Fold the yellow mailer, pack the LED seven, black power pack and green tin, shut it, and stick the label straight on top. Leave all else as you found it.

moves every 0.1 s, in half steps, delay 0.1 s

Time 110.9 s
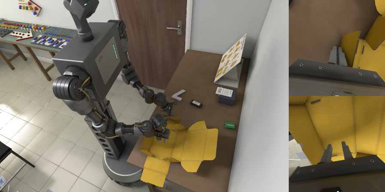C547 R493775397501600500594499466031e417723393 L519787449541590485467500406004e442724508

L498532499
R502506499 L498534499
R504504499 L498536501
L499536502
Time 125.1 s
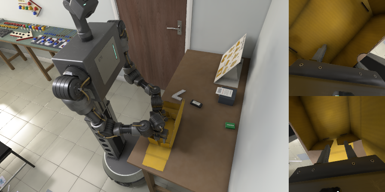C547 R491773396501600499593498462042e415723393 L490790436500597475401497488063e448724509

R499530512
R497532510
R497530505
hold
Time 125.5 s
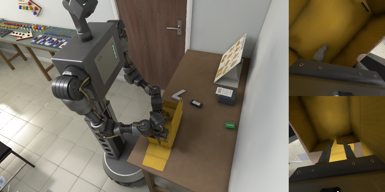C547 R491773397502600499593498462040e416723393 L490790436499597475401496488063e448724508

hold
L500474500498498501500
L498434501495496495500
L497404503490494483500
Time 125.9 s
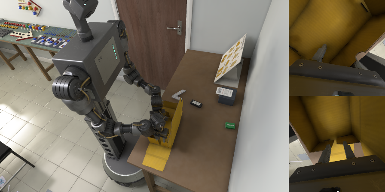C547 R492773397501600499593498462039e416723393 L490785436501596474401497487064e445724507

L495402511487490472486
L492416523485486471500
L490432539482480474500
L487458563481472485500
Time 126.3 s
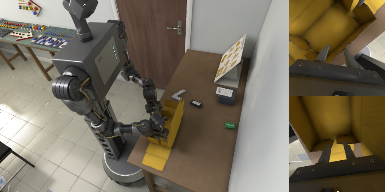C547 R492773397502600499593498462040e416723393 L488769439519593467403512480050e441724519

L484482583483466495500
L483494593484464500500
L489500596483464502495
L505510597484464506500e492448601
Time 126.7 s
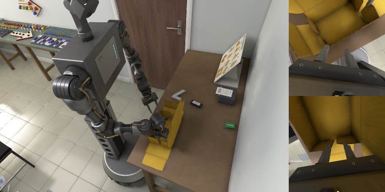C547 R492773398502600499593498462040e416723393 L485765458532587462412512454048e451714554

L518520594484466514500e506444593
L532528591485468519500e527438584
L536532590484468523500
L537532586484468523500
